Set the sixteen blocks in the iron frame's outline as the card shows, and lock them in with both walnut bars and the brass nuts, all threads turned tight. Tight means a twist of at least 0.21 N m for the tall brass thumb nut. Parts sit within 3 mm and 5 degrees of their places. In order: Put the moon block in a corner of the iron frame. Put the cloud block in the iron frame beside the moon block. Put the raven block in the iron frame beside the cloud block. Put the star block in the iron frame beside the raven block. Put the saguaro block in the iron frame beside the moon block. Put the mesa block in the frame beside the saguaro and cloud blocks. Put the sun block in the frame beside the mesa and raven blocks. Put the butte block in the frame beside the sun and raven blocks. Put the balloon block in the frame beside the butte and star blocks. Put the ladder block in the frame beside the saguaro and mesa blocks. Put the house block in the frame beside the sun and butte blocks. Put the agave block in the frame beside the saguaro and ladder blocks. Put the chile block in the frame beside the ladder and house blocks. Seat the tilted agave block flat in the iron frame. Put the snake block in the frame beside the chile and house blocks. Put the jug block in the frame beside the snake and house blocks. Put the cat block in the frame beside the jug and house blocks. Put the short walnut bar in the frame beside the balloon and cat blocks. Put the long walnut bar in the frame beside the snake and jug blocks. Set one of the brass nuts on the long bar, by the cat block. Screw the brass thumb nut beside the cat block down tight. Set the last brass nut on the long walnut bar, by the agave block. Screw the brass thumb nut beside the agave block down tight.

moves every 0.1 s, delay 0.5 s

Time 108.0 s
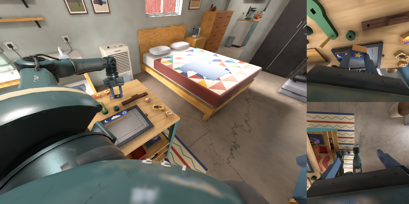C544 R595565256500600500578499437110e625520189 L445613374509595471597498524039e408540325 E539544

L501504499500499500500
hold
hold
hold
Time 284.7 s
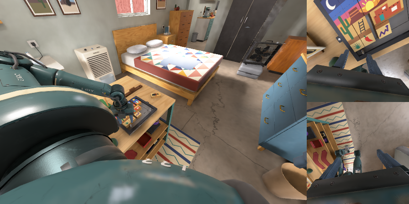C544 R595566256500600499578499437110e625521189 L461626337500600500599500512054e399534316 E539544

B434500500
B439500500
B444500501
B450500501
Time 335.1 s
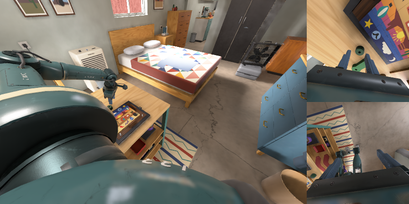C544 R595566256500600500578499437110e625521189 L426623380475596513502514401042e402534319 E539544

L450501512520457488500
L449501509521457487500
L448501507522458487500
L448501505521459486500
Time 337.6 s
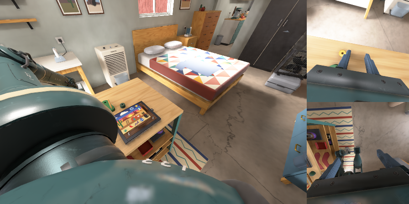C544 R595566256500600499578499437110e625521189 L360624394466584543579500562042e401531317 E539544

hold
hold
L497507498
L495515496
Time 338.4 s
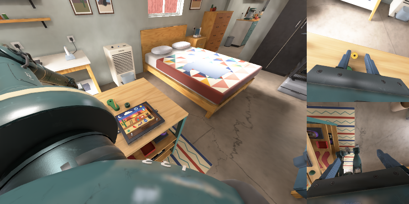C544 R595566256500600500578499437110e625521189 L360624395466584543579500562042e401531317 E539544

L500510500
L500505500
L499501500
hold
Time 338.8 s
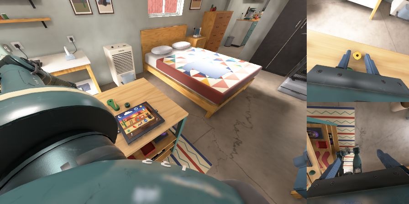C544 R595566256500600500578499437110e625521189 L359633393466584543579500562042e401538318 E539544

hold
hold
L500500500500500500475
hold
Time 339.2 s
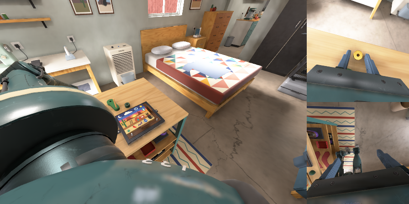C544 R595566256500600500578499437110e625521189 L359638394466584543579500562042e402542319 E539544

hold
hold
hold
hold
L500498500
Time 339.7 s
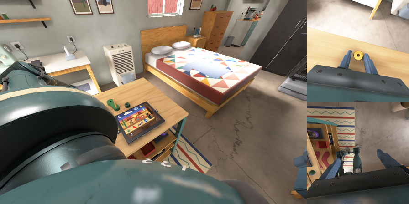C544 R595566256500600500578499437110e625521189 L359638393466584543579500562032e402542319 E539544

L500494499
L500485499
L500477500
L501472500
L503471501500501499500
L511475503499503499500
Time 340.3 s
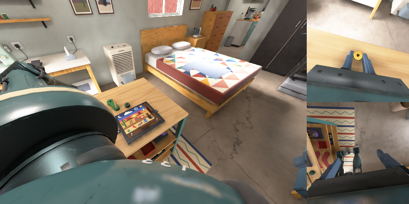C544 R595566256500600500578499437110e625521189 L359637393466584543579500562027e402542318 E539544

L523483506498505499500
L538490509497509499500
L553496511496513499500
L562499511496515499500
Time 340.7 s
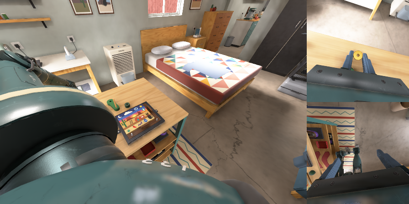C544 R595566256500600500578499437110e625521189 L359628393466584543579500562027e401534317 E539544

L567500509496516499500
L570501506496517498500
L570501503496518498500
L570501499497518498500
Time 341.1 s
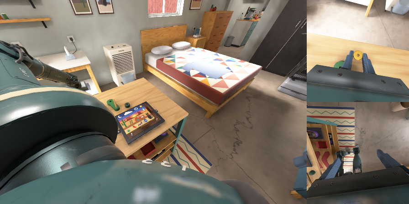C544 R595566256500600499578499437110e625521189 L371621396472586543585501553027e401527316 E539544

L569501496498518498500
L569501492499519498500
L568500488499519498500
L567500484500519498500
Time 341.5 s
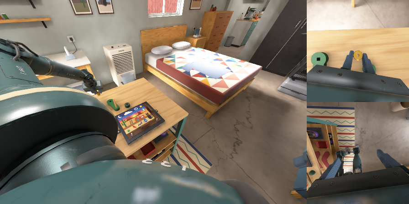C544 R595566256500600500578499437110e625521189 L400621400483589543595502532027e402526317 E539544

L566501480501520498500
L566501476501521497500
L564500472502521497500
L562500468503521498500
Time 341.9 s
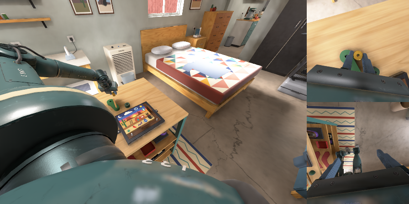C544 R595566256500600499578499437110e625521189 L429621398497590544600501504027e402530318 E539544

L559500465504521498500
L554500464504520498500
L547500465505518498500
L536500471504514498500
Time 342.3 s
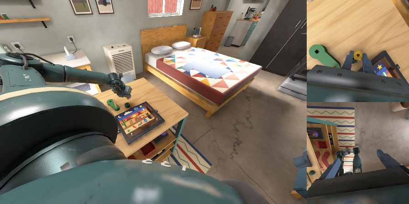C544 R595566256500600499578499437110e625521189 L457622389513589543597498475027e403536319 E539544

L523500479503510499500
L512500489501506499500
L504500496
hold
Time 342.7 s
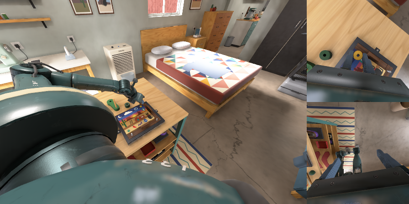C544 R595566256500600500578499437110e625521189 L482622375527586543585499448027e404544321 E539544

hold
L500500500 B497500495
B487502482
L500499499501500500500 B475504464
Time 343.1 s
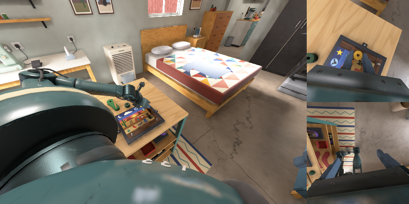C544 R595566256500600500578499437110e625521189 L491622367534584542578500437027e405549321 E539544

B464506448
B459507440
B459508440
B464507447
B474505461
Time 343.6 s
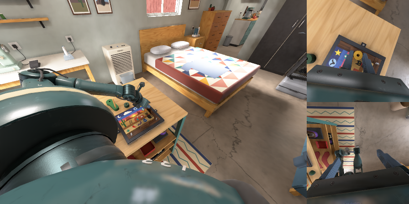C544 R594567256500600499578499437110e624521188 L490622367534584541578499437027e405549321 E539544

L500501501 B487502480
hold
hold
hold
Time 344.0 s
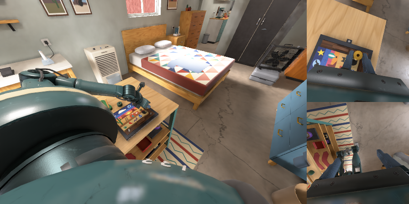C544 R595566256500600500578500437110e622521185 L491622367534584542578500437027e406549322 E539544

hold
hold
hold
L499503500
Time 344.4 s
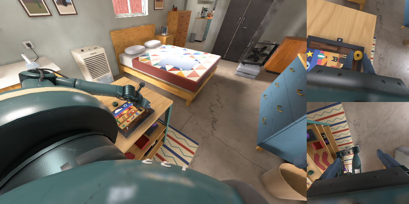C544 R595566256500600500578500437110e625521189 L491622367534584542578500437027e405549322 E539544

L498506500500499500500
L499507500
L500506500
L500504500
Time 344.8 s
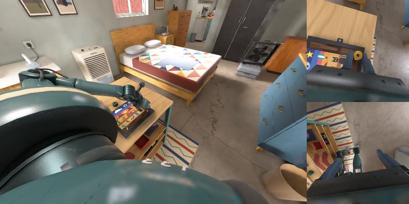C544 R595566256500600500578499437110e625521189 L491622367534584542578500437027e405549321 E539544

hold
L500500500
L500500500
hold
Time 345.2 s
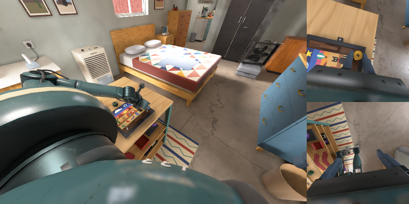C544 R595566256500600500578499437110e625521189 L490624367534584542578500438027e405550321 E539544

hold
L500503500
L501505500
L501506500
L500505500
L500504500
L501504500
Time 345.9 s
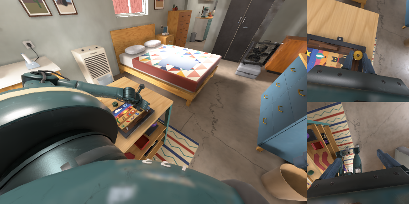C544 R595566256500600500578499437110e625521189 L490625367534584542578500438027e405551321 E539544

L501503500
L500502500
hold
hold
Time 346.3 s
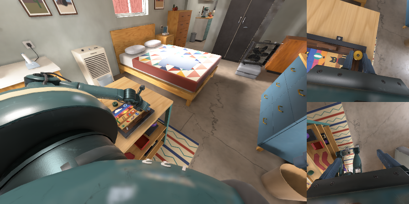C544 R595566256500600500578499437110e625521189 L490627367534584543578500438027e406553321 E539544

hold
L500500500
hold
hold
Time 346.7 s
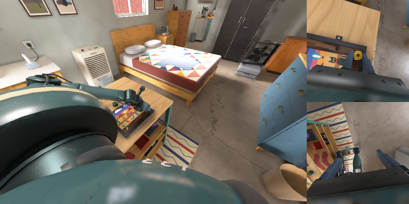C544 R595566256500600500578499437110e625521189 L490629367534584543578500438027e406554321 E539544

hold
L500502500
L500504500
L500504500
L501503500
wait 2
L500500500
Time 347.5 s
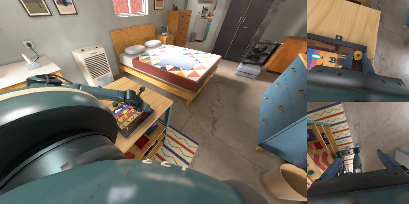C544 R595566256500600500578499437110e625521189 L490630367534584542578500438027e406554321 E539544

hold
hold
hold
L500500500500500500513
hold
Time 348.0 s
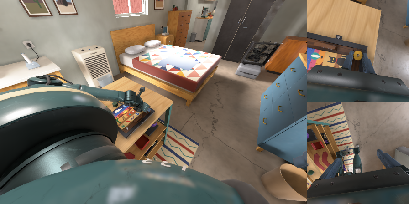C544 R595566256500600500578499437110e625521189 L490630367534584543578500438027e406555321 E539544

hold
hold
L500500500499499500500
L500501501491487497500
L501502501481472494500
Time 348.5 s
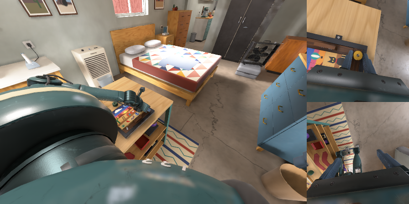C544 R595566256500600500578499437110e625521189 L490630367534584543578500438035e406555321 E539544

L501502500476462494500
L500501499476459496500
L499500499478458498500
L499500500480457499500
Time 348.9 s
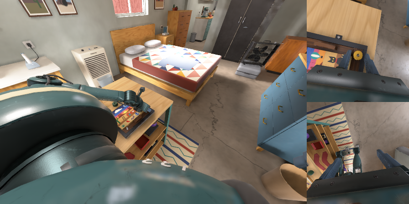C544 R595566256500600500578499437110e625521189 L490630367533585542580499440040e406555321 E539544

L500501500481456501500
L500501499482456503500
L500500499484456505500
L499500500486457507500
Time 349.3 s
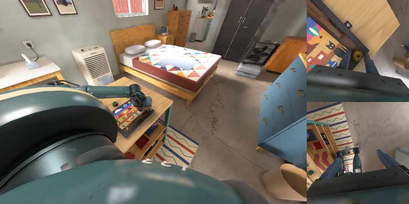C544 R595566256500600500578499437110e625521189 L490631367521594527598479495040e410562323 E539544

L499500499491470505500
L500500499497487503500
L500500500
L500501500500500500500
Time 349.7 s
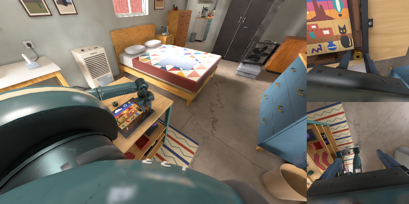C544 R595566256500600500578499437110e625521189 L490631367507599509580488559040e419571325 E539544

hold
L499500500500499500496
L500499500500489500500
L500500500500476500500
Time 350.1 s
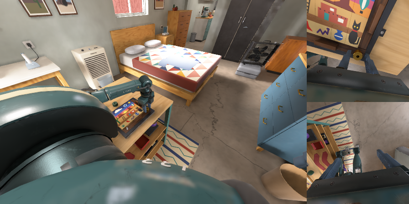C544 R595566256500600500578499437110e625521189 L490631367500600500554500584040e426576327 E539544

L500500500500468500500
L500500501500469500464
L500500500500498500500
L500501500500534500500
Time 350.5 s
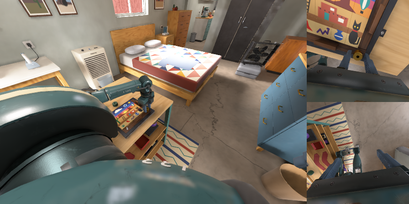C544 R595566256500600500578499437110e625521189 L490631367500600500552500585036e426576327 E539544

L500501500500555500500
L500501500500560500500
L500501500500562499500
L500501500500562499500
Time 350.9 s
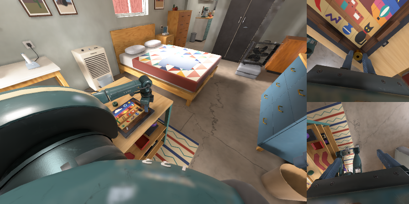C544 R595566256500600500578499437110e625521189 L490631367500600500515500599027e427578326 E539544

L500501500501561499500
L500501500501561499500
L500501500501561499500
L500501500500561500500
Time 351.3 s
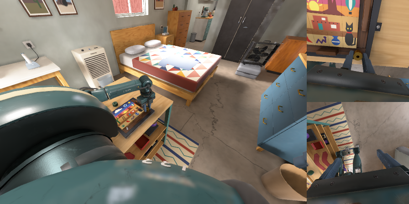C544 R595566256500600500578499437110e625521189 L490631367500600500573500568027e426575328 E539544

L500501500500561500500
L500501500500561499500
L500501500500561499500
L500501500500561499500
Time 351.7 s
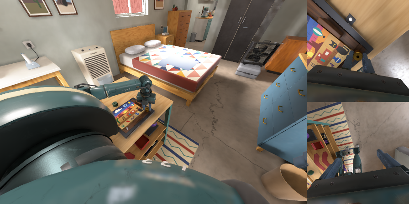C544 R595566256500600500578499437110e625521189 L490631367500600500597500474027e425571329 E539544

L500501500500561500500
L500501500500561500500
L500501500500561499500
L500501500501561499500
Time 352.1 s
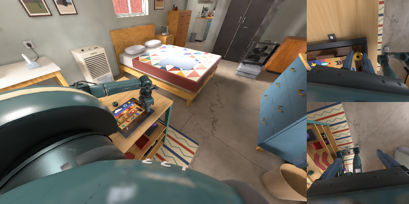C544 R595566256500600500578499437110e625521189 L490631367500600500551500414027e425568330 E539544

L500501500501561499500
L500501500500561500500
L500500500500562500500
L500500500500561499500
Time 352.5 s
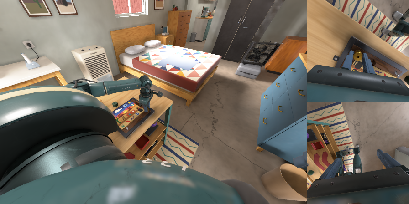C544 R595566256500600500578499437110e625521189 L490631367500600500454500411027e425566331 E539544

L500501500500561499500
L500500500501559499500
L500500500501541499500
L500500500500518500500
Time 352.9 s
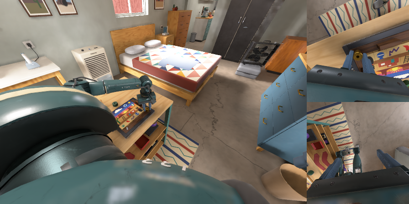C544 R595566256500600500578499437110e625521189 L490631367500600500402500480027e425564332 E539544

hold
hold
L500500500500475500510
L500500500500451500509
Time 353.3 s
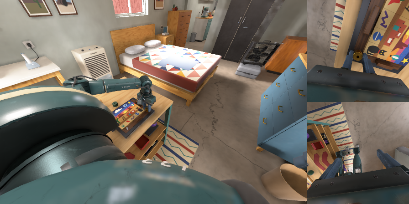C544 R595566256500600500578499437110e625521189 L490631367500600500420500561027e424563332 E539544

L501500500499440500500
L500501500499440500500
L500500501500440500500
L500500500500440501500
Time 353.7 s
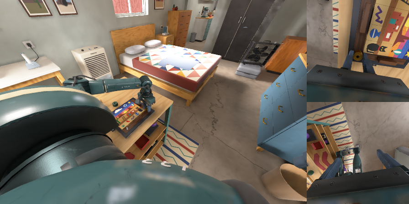C544 R595566256500600500578499437110e625521189 L490631367500600500423500564027e424563332 E539544

L501500500499440500500
L500500500500440500500
L499500500500440500500
L500500500500440500500
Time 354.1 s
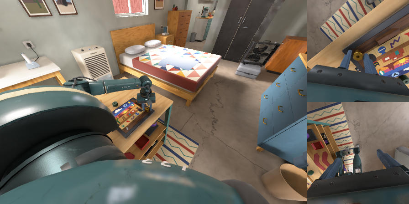C544 R595566256500600500578499437110e625521189 L490631367500600500401500483036e424564332 E539544

L500500500499440500500
L500500500499440500500
L500500500500440501500
L500500500500440501500
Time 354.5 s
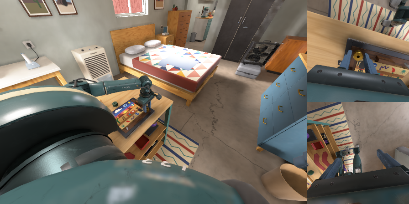C544 R595566256500600500578499437110e625521189 L490631367500600500450500413036e424566331 E539544

L500500500500439500500
L500500500500440500500
L500500499499440500500
L501500500499439500500
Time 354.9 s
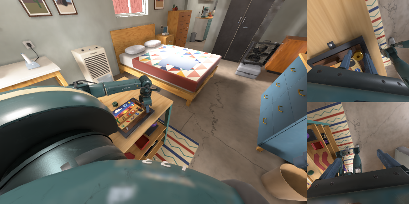C544 R595566256500600500578499437110e625521189 L490631367500600500535500406036e424567330 E539544

L500500500500439501500
L500500500500440501500
L500500500500440500500
L500501500500440500500
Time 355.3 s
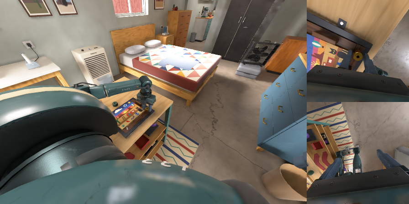C544 R595566256500600500578499437110e625521189 L490631367500600500594500467036e425570329 E539544

L500500500499440500500
L500500500499448500464
L500500501500489500500
L500500500500533500500
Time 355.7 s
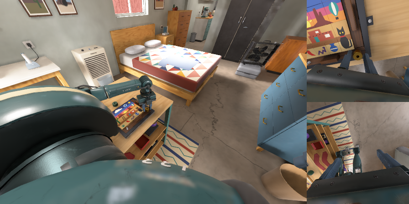C544 R595566256500600500578499437110e625521189 L490631367500600500585500552036e425573328 E539544

L500500501501556500500
L500500501501561500500
L500500501501561500500
L500500501501561499500
